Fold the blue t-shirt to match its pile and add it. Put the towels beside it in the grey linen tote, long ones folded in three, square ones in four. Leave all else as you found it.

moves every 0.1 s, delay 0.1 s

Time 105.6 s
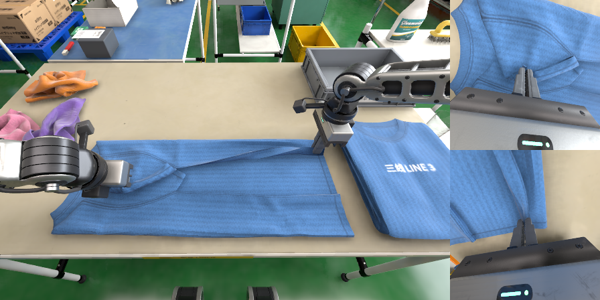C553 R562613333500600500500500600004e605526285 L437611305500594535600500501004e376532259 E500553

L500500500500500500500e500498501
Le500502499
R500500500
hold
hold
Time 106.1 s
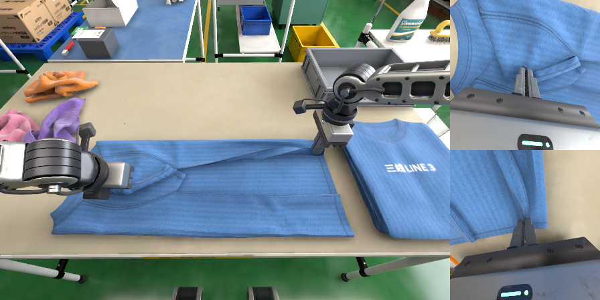C553 R562613333500600500500500600004e605526285 L437611305500594535600500501004e376532259 E500553

hold
hold
R500500499 L500489491496500500500
R500501498500500500518 L500480483493500500500
R500502498 L500480483491500500500
R500502498500500500519 L500488487490500500517
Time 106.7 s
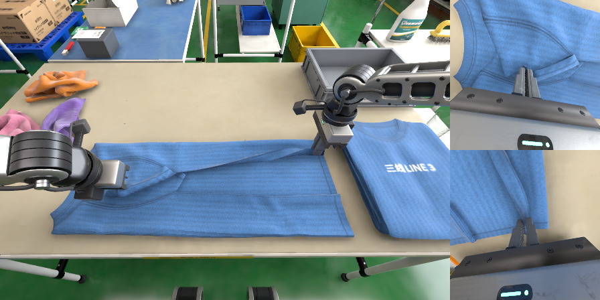C553 R562614332500600500500500600022e605526285 L437605300500596527600500501004e375530257 E500553

R500502494 L500494493
R500501489500500500504 L500498498498500500525
R500501487
R500501486 L500499501498500500500
R500501481e508496493 L495493503493500500500
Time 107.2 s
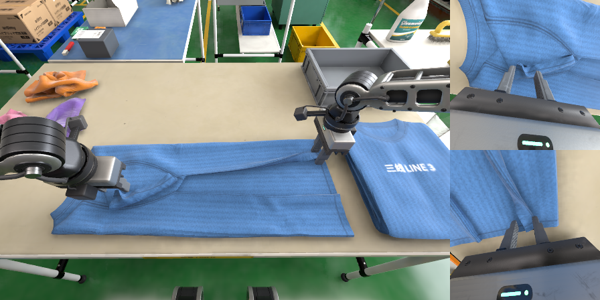C553 R562615327500600500500500600030e607526282 L437603298500598521600500501040e375529257 E500553

R500498476 L491485506488501501500
R500492482 L490484508490508501500
R500487491 L491487509494515501500
R500484497 L490490510496517501500
R500484497 L490490510497518501500
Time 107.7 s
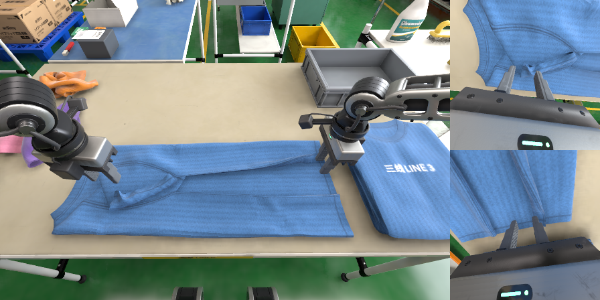C553 R562610319500600500500500600030e611523278 L432597302500600506599501483040e375526258 E500553

R500484497 L490490510497518501500
R500484497 L489489511497518501500
R500484498 L489490511496518501500
R500485498 L491491510497517501500
R500491499 L494494506498511500500
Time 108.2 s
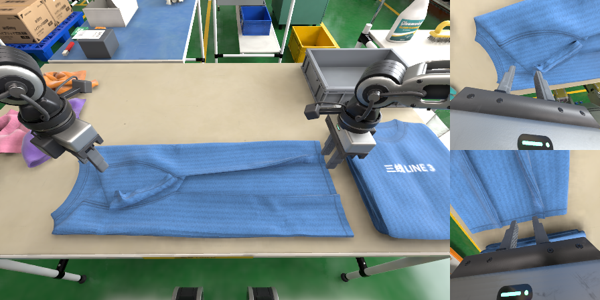C553 R562602318500600500500500600030e614520275 L427591308500600500588500452040e375524258 E500553

R500497499
hold
hold
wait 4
R492509516500500500491
R483517532500500500482e474504530
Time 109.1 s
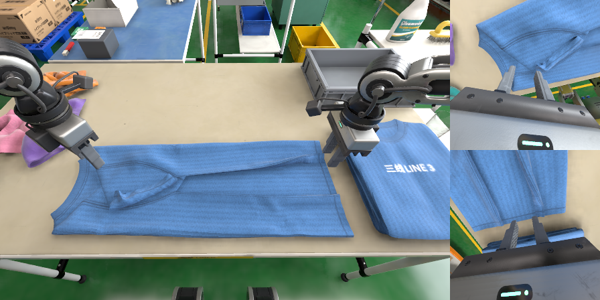C553 R562601318500600500500500600030e612520277 L426591308500600500586500449040e375524259 E500553

R479521540 L500501500e501497501
R481520537
R487518524
R494516510
R497514504
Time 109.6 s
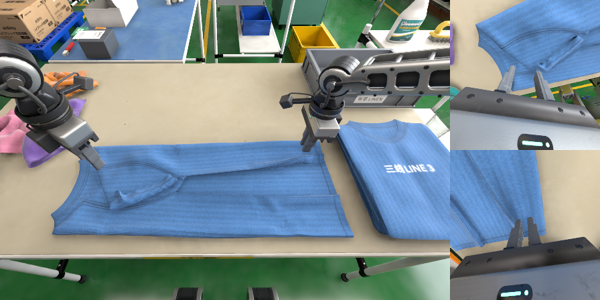C553 R553612335500600499500501600012e599525289 L426591308500600500586500449040e375523258 E500553

R497513500
R498508491
R500503480
R501500475 L500500500
R500500474
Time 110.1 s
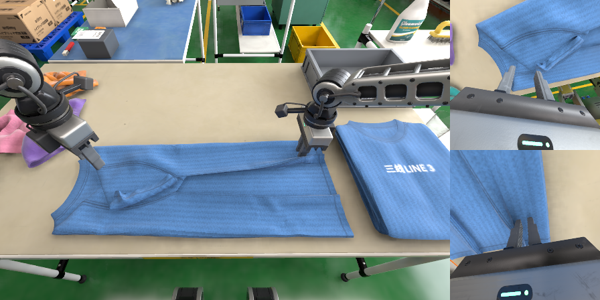C553 R552616330500600500499500600012e601526288 L426591308500600500586500449040e375523259 E500553

R500499475
R500499475
R500500475
R499499475500500500509
R492488478
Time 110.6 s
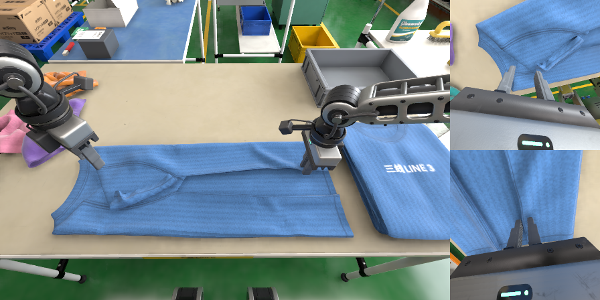C553 R552616316500600500500500600013e606525283 L426591308500600500586500449040e375523259 E500553

R484477481500500500508
R480471483
R481473483e494484504
R488483489e496489503
hold
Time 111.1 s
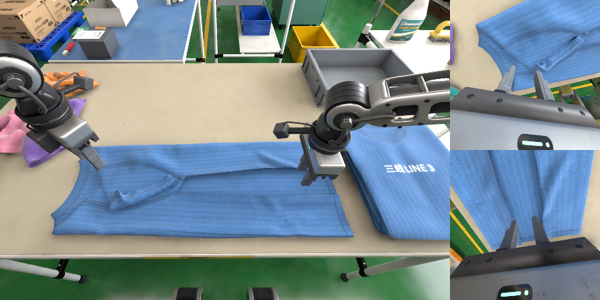C553 R544604307500600501499499600030e606519283 L426591308500600500586500449040e375523259 E500553

R500500500499500500500
hold
hold
B500500499
B502500490
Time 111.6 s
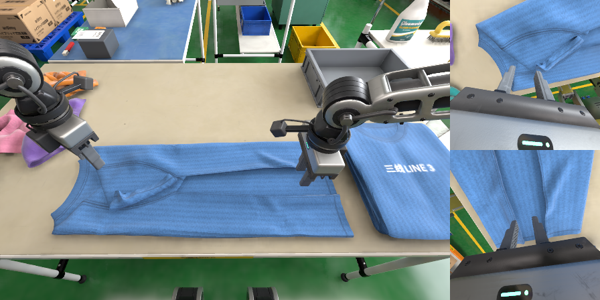C553 R544603306500600500500500600030e606519283 L426591308500600500586500449040e375523259 E500553

B506500475
R501501500 L501500501 B511500458
R501501500 L501500502500501501500 B515499444
L501500501 B518499435
R501500500 B518499434
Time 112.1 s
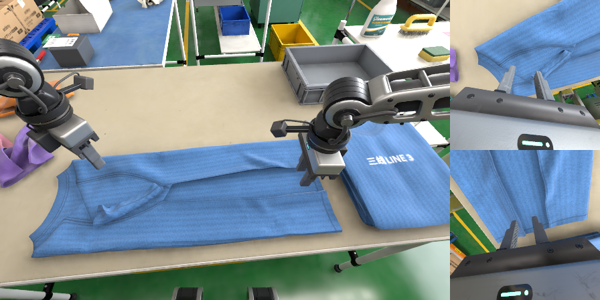C553 R544604306500600500500500600030e608519281 L426591308500600500586500449040e377523263 E500553

B517499438
L500500500 B514499448
B510499462
B505500480
L499500498
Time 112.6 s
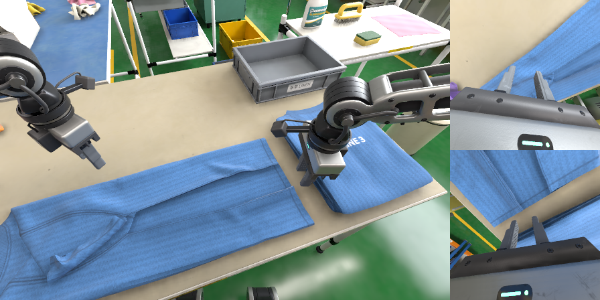C553 R544604306500600500499500600030e606519282 L426591308499600499586500449040e376523260 E500553

R498499500 L498500498
hold
hold
R500500500500499500500 L502500501
R499500497500492500500 L513502504500497500500
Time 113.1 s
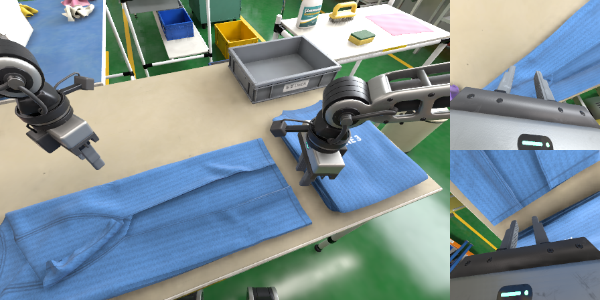C553 R544603306500600500499500600030e606519283 L426591308499600500586500449040e376523259 E500553

R499501495500485500503 L526504508500493500500
R499501494500482500500 L532505511500491500500
R499501493500482500500 L532505511500491500500
R499501493500482500500 L532505510500492500500
R499501494500482500500 L532505510500492500500
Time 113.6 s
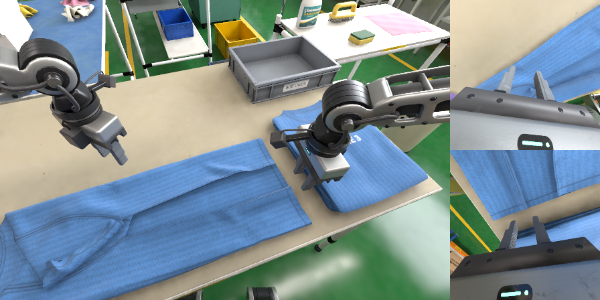C553 R543604304500600500472500596033e606519283 L440593313499600499592500460040e384524273 E500553

R499501494500482500500 L532505510501492500500
R499501493500482500500 L532505510501492500500e522501525
R499501493500482500500 L532505510500492499500e525500524
R499501494500482500500 L532505511500491499500
R499500494500481500500e498496501 L532505511500491500500
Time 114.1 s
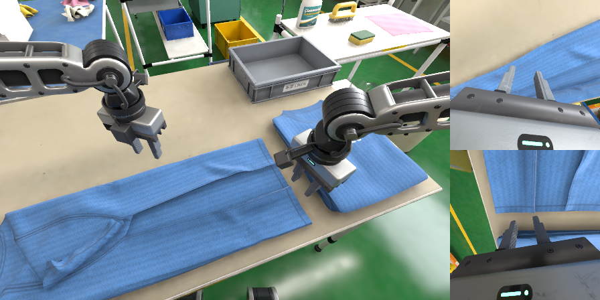C553 R543604300500600500442500581033e606519283 L457596318500600499597500475040e397525286 E500553

R499500494500481500503 L532505510500492500500
R499501493500482500500 L532505510501492500500
R498501493500482500500 L532504510501492500500
R498501494500482500500 L532504510500492500500
R499501494500482500500 L532505510500491499500
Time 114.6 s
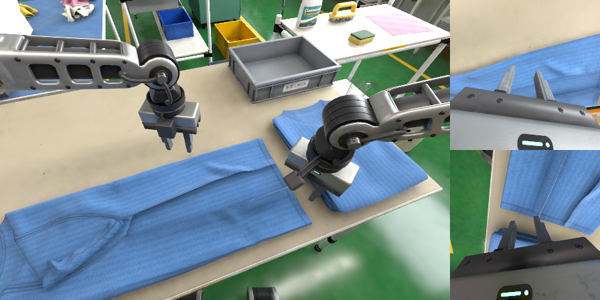C553 R542605297500600500418500557036e606518283 L474598324499600500599501490040e412528296 E500553

R499501494500482500500 L532505511501491499500
R499500494500482500500 L532505511501492500500
R499500493499482500500 L532505510500492500500
R499501493499482500503 L532505510500492500500
R499501494500482500500e497496502 L532505510501492500500
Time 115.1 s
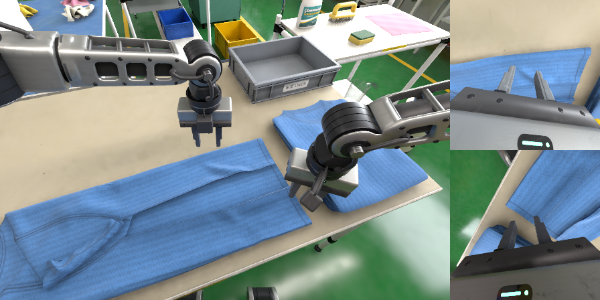C553 R542605293500600500404500527036e605518283 L491601329500600499600500506040e429531301 E500553

R499501494500482500500e497497502 L532505510501492500500
R499501494500482500500e500503500 L532505510500492499500
R499501493500482501500e503508497 L532505511500491499500
R499501493500482501500e504507497 L532504511501491500500
R499501494500482500500 L533504510501492500500
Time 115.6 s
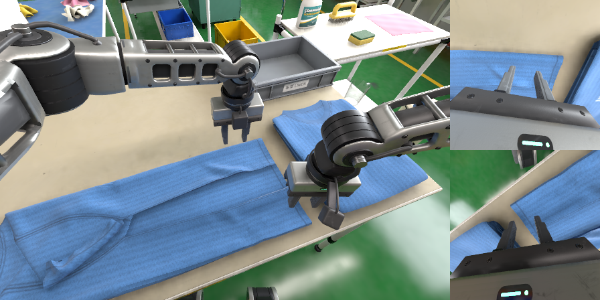C553 R541605290500600500400500493039e606519283 L508604335500600499598500521040e448534302 E500553

R499501494500482500500 L532505510501492500500
R499501494500483500500 L529505509500492500500
R499500496500489500500 L519503506
L507501502
hold
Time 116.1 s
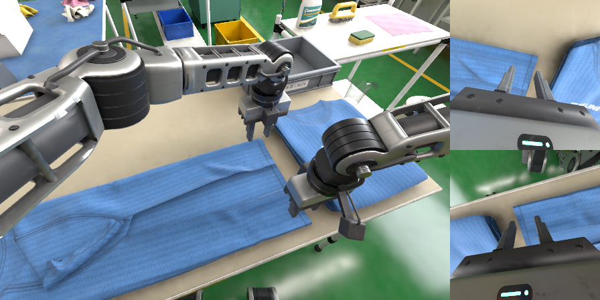C553 R540606287500600500406500467039e605519284 L522606339500600499595501533040e464537299 E500553

hold
hold
hold
L500500501
hold
L500500501
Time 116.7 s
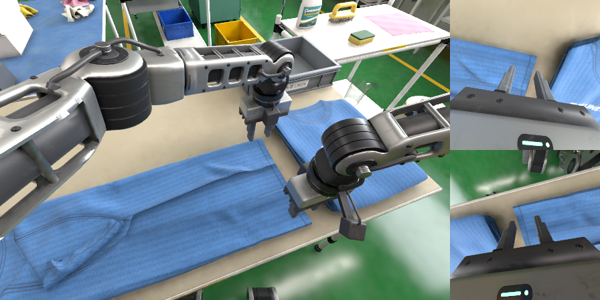C553 R541606287500600500406500467039e605519284 L522606340500600500595500532040e464537299 E500553

hold
hold
hold
R496514501500500500505 L497514497500500500504
R493527502 L495527495
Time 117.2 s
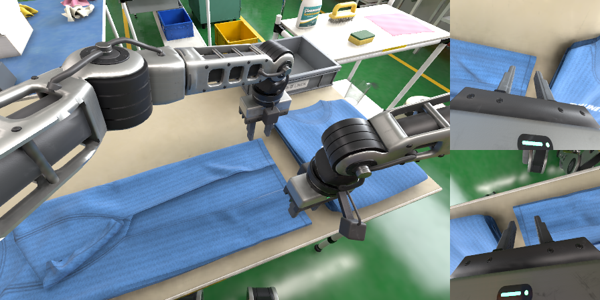C553 R540608288500600500406500467039e604521285 L521608339500600500595500532045e464538299 E500553

R495526502 L496526497
R499516501e498513502 L498516499e502506499
R500510500e501513499 L500510500e502505498
R500509500e502512498 L500509500
R500506500e501507499 L500506500
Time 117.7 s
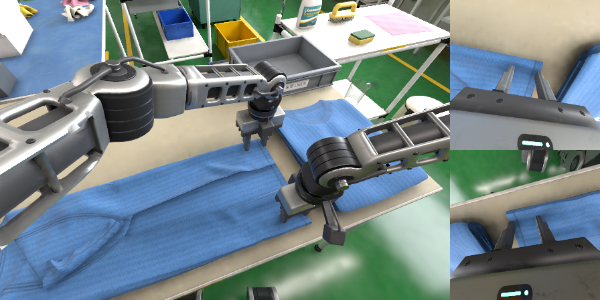C553 R539617288500600500406500467044e602528286 L520617338500600500595500532044e464542298 E500553

hold
hold
hold
R498502499 L499502499
R497502499500500500493 L497502499500499500493
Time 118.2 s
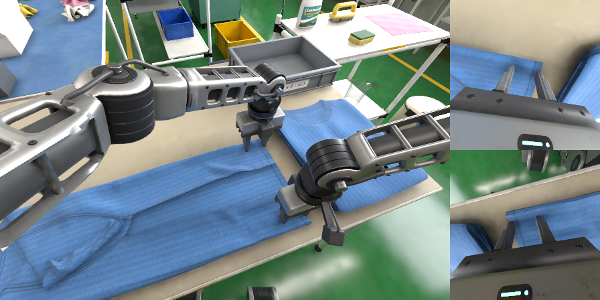C553 R539617288500600500406500467044e602528287 L520617339500600500595500532044e464542298 E500553

R496502499 L495502499
R495502498500500501490 L495502499500500500493
R495502498500500501493 L495502499
R496502498499500500490 L495503498500500500493
R496502498499500500500 L494503498
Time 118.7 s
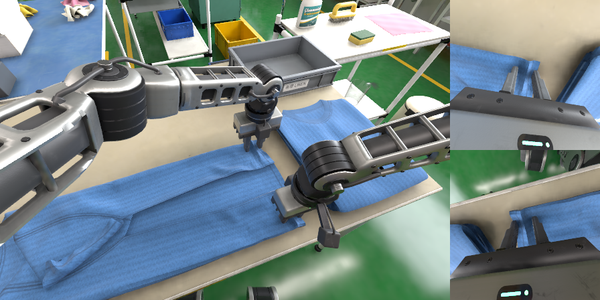C553 R536617287500600500406500467024e600529288 L518617338501600501594499533023e460542299 E500553

R496502498499500500490 L494503498499500501492
R495502498 L494503498
R495502498 L494503498
R496502498 L494503499
hold
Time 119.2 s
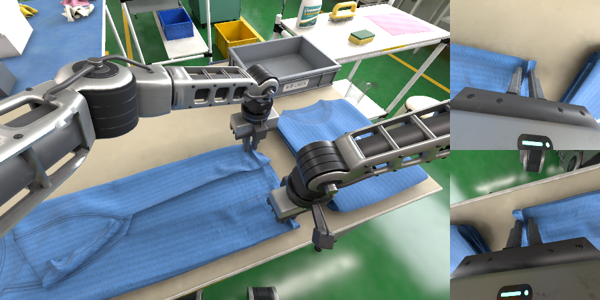C553 R534617287500600500406500467014e599529290 L516617337500600500595499533016e458542300 E500553

hold
R500502499500500501493 L499503499500500501492
R500502499500500501493 L499503499500500501492
R500502499500500500494 L499503500500500500492
hold
